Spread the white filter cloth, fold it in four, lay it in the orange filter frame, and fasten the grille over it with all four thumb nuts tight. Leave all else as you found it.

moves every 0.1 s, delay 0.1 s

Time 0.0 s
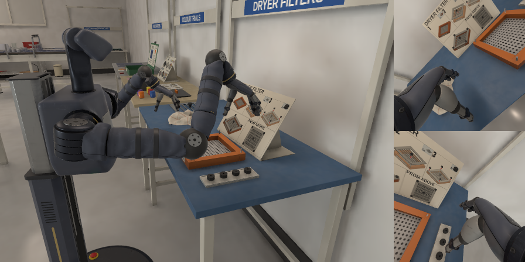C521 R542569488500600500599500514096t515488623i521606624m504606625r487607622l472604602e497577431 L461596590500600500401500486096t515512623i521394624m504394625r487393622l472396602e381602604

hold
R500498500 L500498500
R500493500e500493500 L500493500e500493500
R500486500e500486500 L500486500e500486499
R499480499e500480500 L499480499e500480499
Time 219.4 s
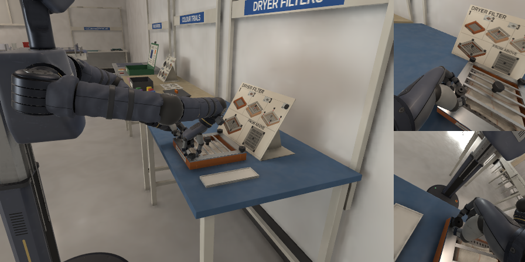C521 R496615489500600500402500480012t515528624i515565625m507545563r490543556l478542551e479551434 L488617542568564465454500411011t515471623i516434624m506456572r491460564l479461558e394561593

L500501500500499500500t502481494i502518494m500500497
Lt503477492i503522492m500500497r500500497l501499498
Lt503474490i504524491m500500497r500499497l500500498
Lt503471489i504528489m500500497l500500498
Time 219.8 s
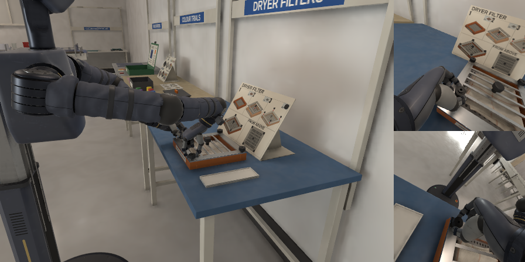C521 R496615489500600500402500480012t515528624i515565625m507545563r490543556l478542551e479551434 L488616542568564466455500411011t515471624i516434624m506456568r490460561l479460555e394562593

L500500500t504467487i505531487m500500497r500499497l500500498
L500496500t503470488i503530488m500500497l500499498
L500492501t503477492i501522492r500499498e496500501
L500488503501502502500t502486496i502514496m500499498r500499498l500499498e492499503
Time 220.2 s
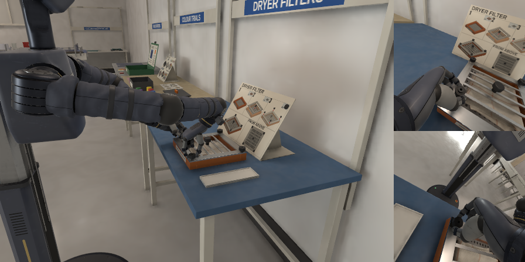C521 R496615489500600500402500480012t515528624i515565625m507545563r490543556l478542551e479551434 L488616542568565466455500411010t515471624i515434625m506456564r490459557l479460552e394561593

L499487505503505505500t502489497i501511497l500499499
L497488509506508508500t502490498m500499499r499499499
L496491512509511512500i501510498
L495495515511514515500t501489497
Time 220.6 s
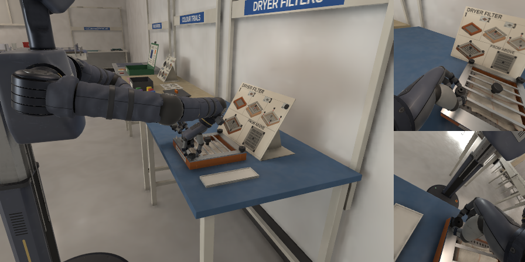C521 R496615489500600500402500480012t515528624i515565625m507545563r490543556l478542551e479551434 L487611545561571465449501414012t516472624i515433625m506455562r490458555l478459551e391558595

L494497517513516517500t501486496i502513497
L493499518515516518500t501489497i502512497
L494501518516517517500t500490497
L493503517517517516500
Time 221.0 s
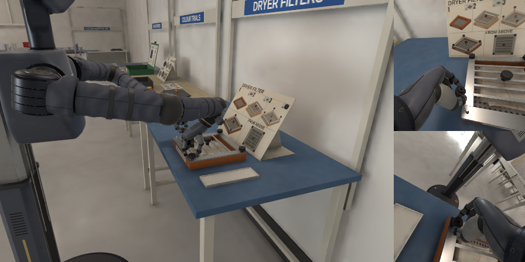C521 R496615489500600500402500480012t515528624i515565625m507545563r490543556l478542551e479551434 L484610551537587468433502426012t516471624i515433625m506455562r490457555l478458551e389548598

L493503517518517514500e507484500
L493504517519517513500t501488497
L492504516521517512500
L492505515521517511500t501487497i502513497
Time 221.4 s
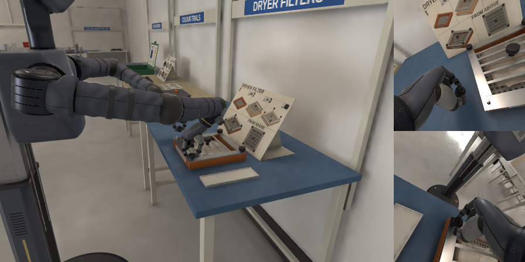C521 R496615489500600500402500480012t515528624i515565625m507545563r490543556l478542551e479551434 L479612561507599491414501449013t515472624i515433625m506455562r490457555l478458551e391541599

L492506516521517509500
L491507516522517507500
L490507515523516506500
L490506514523516505500t501489497i501511497
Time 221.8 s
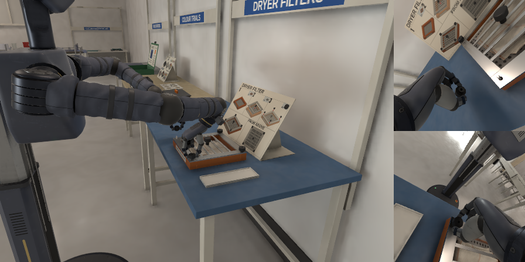C521 R496615489500600500402500480012t515528624i515565625m507545563r490543556l478542551e479551434 L475615569495597524403502474012t515472624i516433625m506455562r490457555l478458551e393540598

L490507513522517503500t501490497e499500500
L491508511523517501500t501490498i501510497e499502500
L493508508523516500500e501506499
L495509503523516499500e504508498
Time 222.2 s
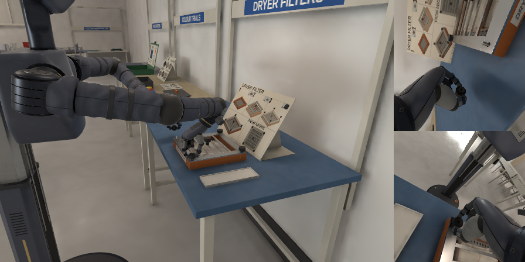C521 R496615489500600500402500480012t515528624i515565625m507545563r490543556l478542551e479551434 L471617576502582557400502500013t515472624i516434625m506455562r490457555l478458551e393540598

L497509500523516498500t501489497e508510496
L498509498524513496500e508516496
L498510499525510495500e509525493
L499510499524506495500t501488497i501512497m500500501e512526491
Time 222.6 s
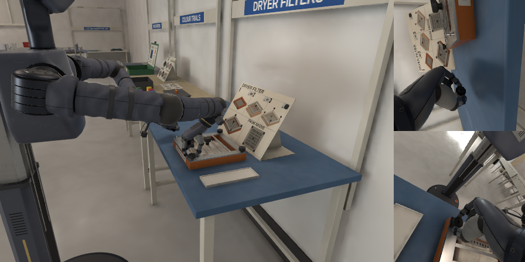C521 R496615489500600500402500480012t515528624i515565625m507545563r490543556l478542551e479551434 L470620578520557580403501523013t515472624i516433625m506455562r490457555l478458551e395546597

L500509499522503494500e514527488
Rt501523492i504477491 L500507498518501494500e510525489
L500505498514500496500e507520491
L500503499508500498500
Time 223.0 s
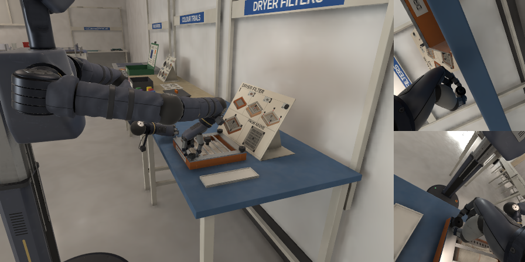C521 R496615489500600500402500480012t515528624i515565625m507545563r490543556l478542551e479551434 L470623577529526592404500530012t515472624i515433625m506455563r490457555l478458551e400557592

Rt501524492i504476491
hold
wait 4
L500501501
L500503501
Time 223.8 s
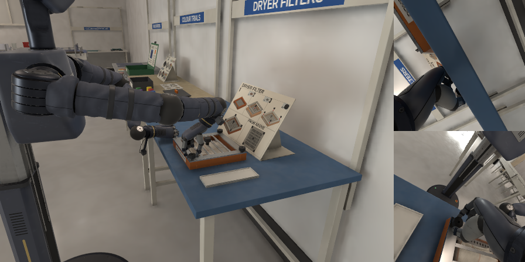C521 R496615489500600500402500480012t515528624i515565625m507545563r490543556l478542551e479551434 L470623577529519594404500530013t515472624i515433625m506455563r490457555l478458551e401560591

L500505500
L500505500
L500505500t500489497i501511497
L500505500
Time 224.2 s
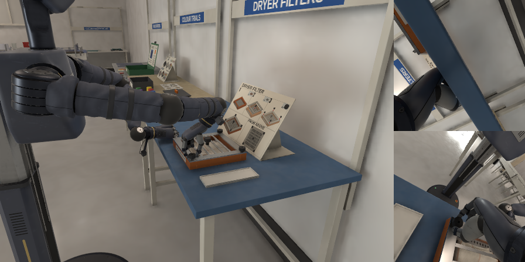C521 R496615489500600500402500480012t515528624i515565625m507545563r490543556l478542551e479551434 L470625578529519594404500530013t515472624i515433625m506455563r490457555l478458551e401561590

L500503500
L500502500
hold
hold
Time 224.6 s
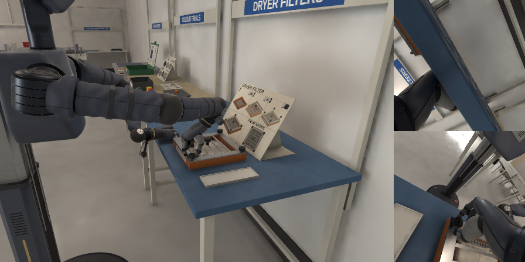C521 R496615489500600500402500480012t515528624i515565625m507545563r490543556l478542551e479551434 L470627578529519594404500530013t515472624i515433625m506455563r490457555l478458551e402562590

Lt501490498i502510498
Lt500496499i501505499
Lt500501500i500499500
Lt500502500i499498500
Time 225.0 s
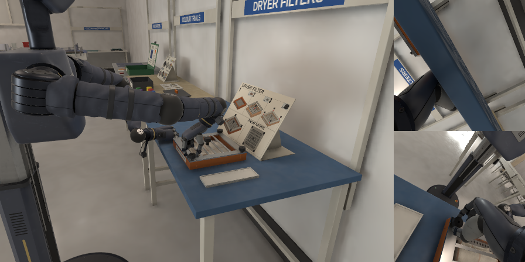C521 R496615489500600500402500480012t515528624i515565625m507545563r490543556l478542551e479551434 L470627578529519594404500530013t515472624i515433625m506455563r490457555l478458551e402562590

Lt500503500i499497500
Lt500504500i500497500
Lt500508500i500493500m500501504r500501502l500501501
Lm500502507r500502506l501502505
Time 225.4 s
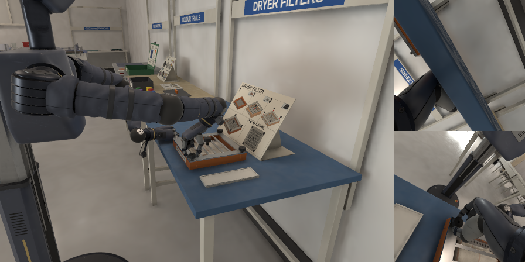C521 R496615489500600500402500480012t515528624i515565625m507545563r490543556l478542551e479551434 L470627578529519594404500530019t515476624i514429625m506455563r490457555l478458551e402562590

Lm500502508r500501505l500501504
Lm500500506r500501507l500500504
Li501500500m500499504l501501504
Lr500501504l501501504
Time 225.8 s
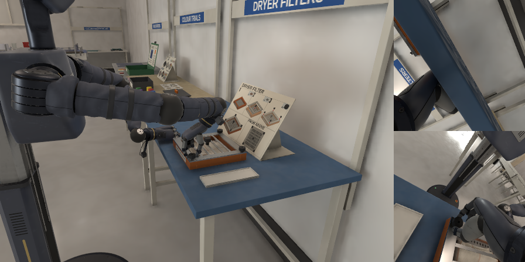C521 R496615489500600500402500480012t515528624i515565625m507545563r490543556l478542551e479551434 L470627578529519594404500530026t515482624i514424625m506457572r490459563l478460556e402562590

Lm500500502r500500502
hold
Lr500500501l500500501
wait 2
L501496500
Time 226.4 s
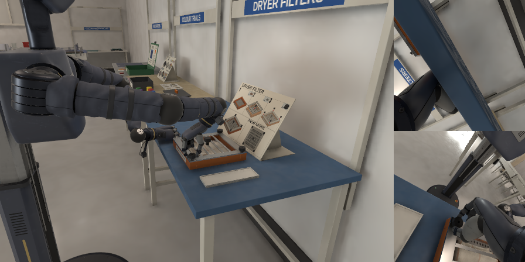C521 R496615489500600500402500480012t515528624i515565625m507545563r490543556l478542551e479551434 L470627578529519594404500530027t515482624i515424625m506457574r490460566l478461559e402562590

L500491499
L500487499497498501500
L501483500494496501500
L502482500489493502500
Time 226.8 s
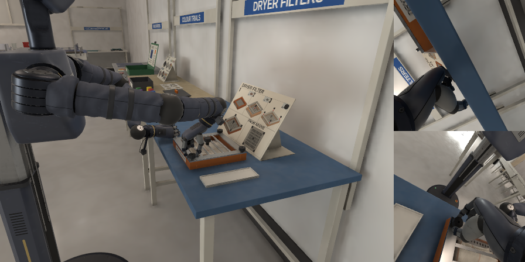C521 R496615489500600500402500480012t515528624i515565625m507545563r490543556l478542551e479551434 L470622577527522594404500528027t515482624i515424625m506457574r490460566l478461560e401560591

L502485500484489503500e498485506
L502487500480484502500
L503490500477481501500
L503492500477478500500
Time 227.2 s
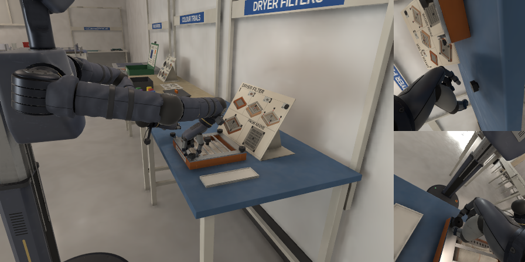C521 R496615489500600500402500480012t515528624i515565625m507545563r490543556l478542551e479551434 L470617577508547588400502508027t515482624i515424625m506456574r490460566l478461560e400555593

L503492501478476498500
L502492501479475496500e506497498
L502493502481474495500e505497499
L502494502482474493500e504500498
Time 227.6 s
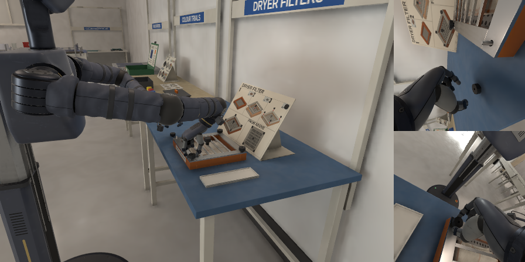C521 R496615489500600500402500480012t515528624i515565625m507545563r490543556l478542551e479551434 L470615577482573565404502471027t515482624i515424625m506456574r490460566l478461560e401553593

L501495502484473492500
L500496503486473491500
L500498503487473489500
L500499502488472488500
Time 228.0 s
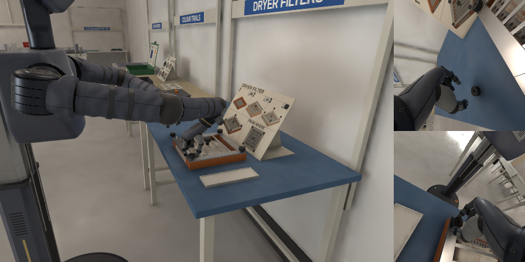C521 R496615489500600500402500480012t515528624i515565625m507545563r490543556l478542551e479551434 L470613577471589535425502434027t515482624i515424625m506456574r490460566l478461560e402554592

L499499502490472487500
L499499502492472487500e499504499
L498499501494472486500
L498499501496472486500
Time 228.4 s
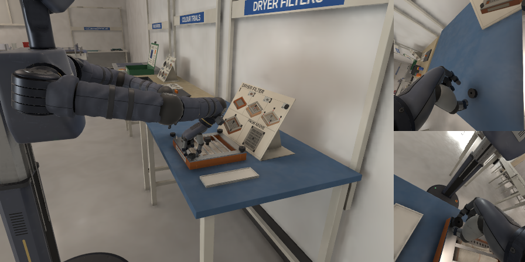C521 R496615489500600500402500480012t515528624i515565625m507545563r490543556l478542551e479551434 L470613576481598510460502408027t515482624i515424625m506456574r490460566l478461560e401557592

L498500500496474487500
L499500500497479490500
L499500500498484492500
L499500500499491495500
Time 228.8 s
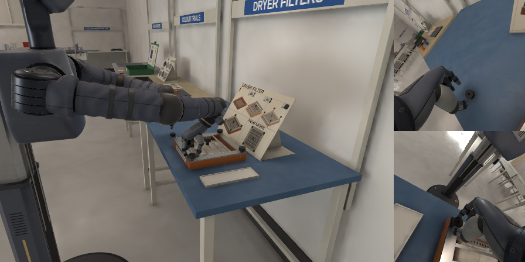C521 R496615489500600500402500480012t515528624i515565625m507545563r490543556l478542551e479551434 L469613576497600501496500400027t515482624i515424625m506456574r490460566l478461560e400560591

L499500500500497499500
L500500500
L501500500500500500500
hold
hold
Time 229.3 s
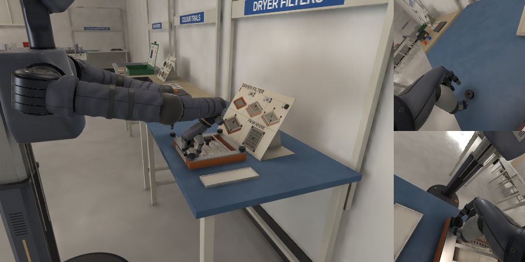C521 R496615489500600500402500480012t515528624i515565625m507545563r490543556l478542551e479551434 L469613576500600500502500400027t515482624i515424625m506456574r490460566l478461560e400561591

hold
L500505500
L500511500
L500517500
L500520500e500504499
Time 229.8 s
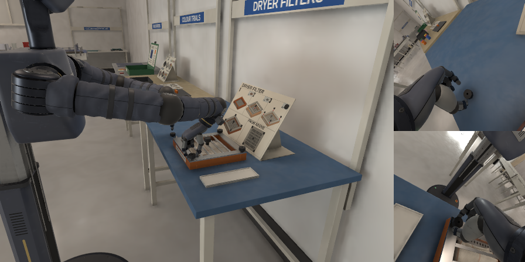C521 R496615489500600500402500480012t515528624i515565625m507545563r490543556l478542551e479551434 L469615576500600500501500400027t515482624i515424625m506456574r490460566l478461560e400562591

L500519501
L500516501
L500512500
L500508499
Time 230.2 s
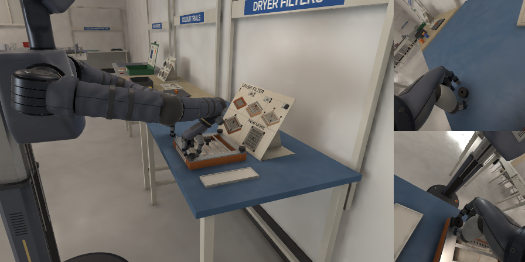C521 R496615489500600500402500480012t515528624i515565625m507545563r490543556l478542551e479551434 L469624576500600500502500400027t515482624i515424625m506456574r490460566l478461560e400564590

L500504500
hold
L500500500
hold
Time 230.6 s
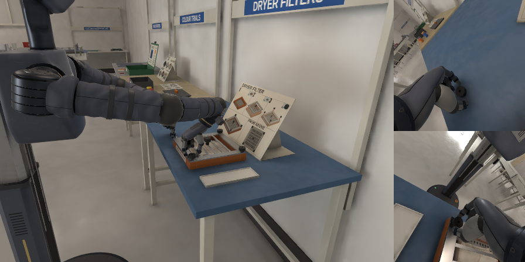C521 R496615489500600500402500480012t515528624i515565625m507545563r490543556l478542551e479551434 L469626576500600500501500400027t515482624i515424625m506456574r490460566l478461560e400565589

Lt501496500i500504500
Lt501489500i500512500
Lt501490499i501510499m500500499r500500499l501500499
Lt500499500i500502500m499500500r501500500l501500500
Lt500498499i500505499
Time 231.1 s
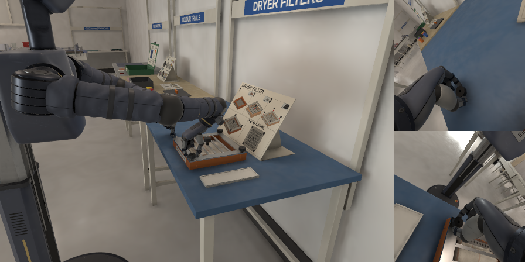C521 R496615489500600500402500480012t515528624i515565625m507545563r490543556l478542551e479551434 L469626576500600500502500400015t516474624i516432625m506457574r490460566l479461559e400565589

Lt501481495i502521494m500500498r500500498l500500499
Lt504465486i506535484m501500497r499500497l500500497
Lt505459481i507539479m501500497
Li508537480m500500497r500500497l501499497
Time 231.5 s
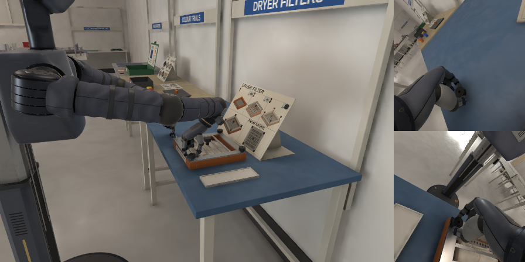C521 R496615489500600500402500480012t515528624i515565625m507545563r490543556l478542551e479551434 L469626576500600500501500400012t515473624i515436625m506457572r490460564l479461558e400565589

Li508538480m500500497r500500497
Lt503477489i504520490m500500497l501499498
Lt499512505i497485506m500499503r500500502l500501504
Lr500501503
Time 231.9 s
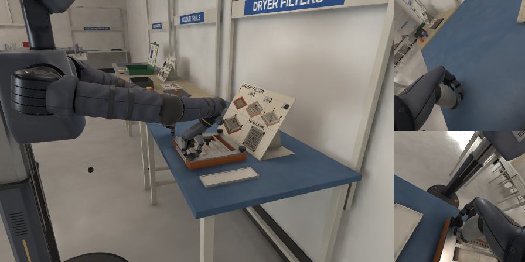C521 R496615489500600500402500480012t515528624i515565625m507545563r490543556l478542551e479551434 L469626576500600500501500400000t515459620i518450621m507456568r490460561l479460555e400565589

hold
Lm500500502r500500502
R500500500
Lm500501501
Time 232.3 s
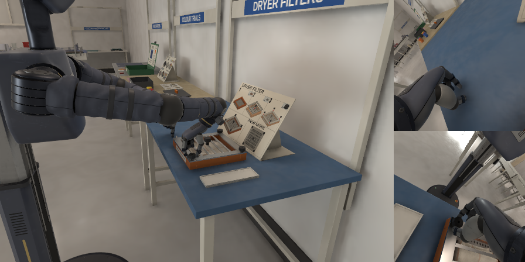C521 R496615489500600500402500480012t515528624i515565625m507545563r490543556l478542551e479551434 L469626576500600500501500400009t515470625i515436625m507456573r490461565l479461559e400565589

Lm500501501r500499501
hold
hold
hold
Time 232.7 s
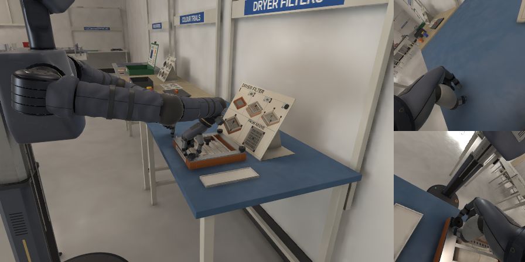C521 R496615489500600500402500480012t515528624i515565625m507545563r490543556l478542551e479551434 L469626576500600500501500400010t515471625i515436625m507457574r490460566l479461559e400565589

hold
Rt502524492i504477492
hold
hold
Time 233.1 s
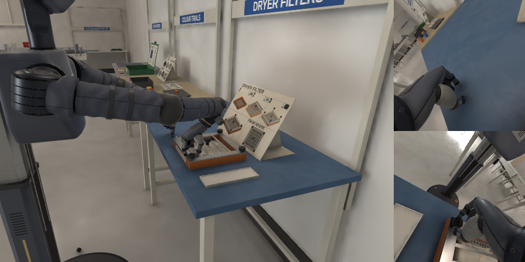C521 R496615489500600500402500480012t515528624i515565625m507545563r490543556l478542551e479551434 L469626576500600500502500400010t515471625i515436625m507457574r490460566l479461559e400565589

hold
hold
Rt502522492i504478492
hold
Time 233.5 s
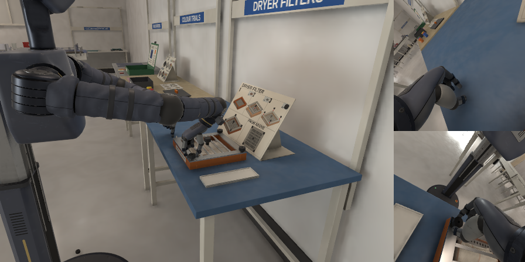C521 R496615489500600500402500480012t515528624i515566625m507545563r490543556l478542551e479551434 L469626576500600500502500400010t515471625i515436625m507457574r490460566l479461559e400565589

hold
Rt502524492i504477491 L500496500t500509500i500491500
Rt502525491i504476490 L500489500t500512500i500488500
L499482499
Rt503527490i503474490 L496477499
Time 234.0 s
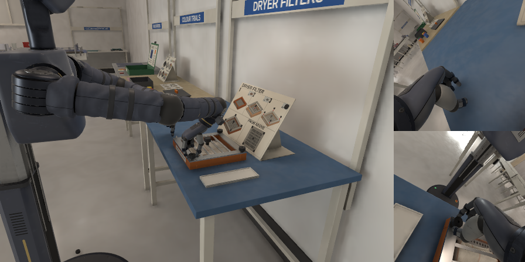C521 R496615489500600500402500480012t515528624i517565625m507545563r490543556l478542551e479551434 L469623576500600500501500400023t515480625i515427625m507457574r490460566l479461559e400565590

Rt503529489i503472489 L490475498498500500500i500498500
Rt504531488i504471488 L482475497497500500500
Rt504530488 L473477495496500500500
L466480492494500500500
